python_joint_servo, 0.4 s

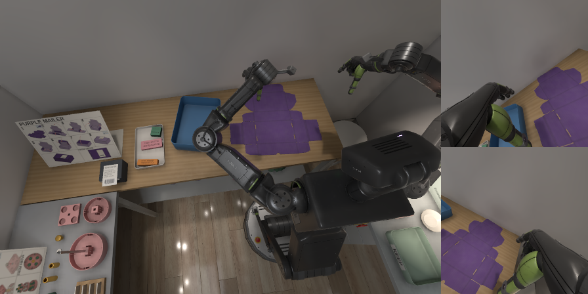R joints 121 46 -82 106 -88 91 -112, 458 -152 462, -5 16 -99, 100 -5 -6, 72, tips 15 -12 123, 15 105 124, 6 43 75, -10 40 66, -22 39 60. L joints 99 44 -65 101 71 -98 51, 522 194 412, 0 0 -100, -100 0 0, 96, tips 15 12 123, 21 -106 124, 4 -106 125, -13 -107 122, -28 -104 102. Torso joints 459. Base. Camera -62 403 1130, 41 -3 -91, -14 -99 -3
right.servo_j([2.113, 0.802, -1.431, 1.842, -1.531, 1.593, -1.961])
right.gripper.move(0.072)
right.move_thumb(0.015, -0.012, 0.123)
right.move_index(0.015, 0.105, 0.124)
right.move_middle(0.006, 0.043, 0.075)
right.move_ring(-0.010, 0.040, 0.066)
right.move_little(-0.022, 0.039, 0.060)
left.servo_j([1.729, 0.760, -1.140, 1.756, 1.242, -1.708, 0.898])
left.gripper.move(0.096)
left.move_thumb(0.015, 0.012, 0.123)
left.move_index(0.021, -0.106, 0.124)
left.move_middle(0.004, -0.106, 0.125)
left.move_ring(-0.013, -0.107, 0.122)
left.move_little(-0.028, -0.104, 0.102)
torso.move(0.459)
base.move(0.000, 0.000, 0.000)

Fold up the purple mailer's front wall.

right.servo_j([2.042, 0.790, -1.472, 1.879, -1.426, 1.405, -1.641])
right.gripper.move(0.071)
right.move_index(0.016, 0.106, 0.124)
right.move_middle(0.006, 0.044, 0.075)
